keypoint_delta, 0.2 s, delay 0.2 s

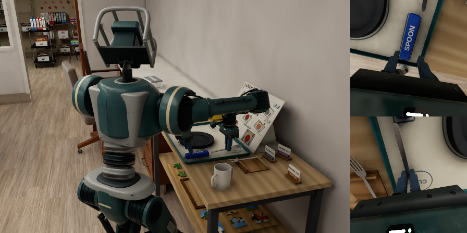R 260 728 1479, 0 100 1, -37 0 93, 9. L 57 702 1419, 25 96 8, 30 0 -95, 46. Base. Camera 1562, 0 35 94, 100 1 0

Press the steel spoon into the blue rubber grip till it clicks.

R498505505495499507506499492 L500499500 B500500500
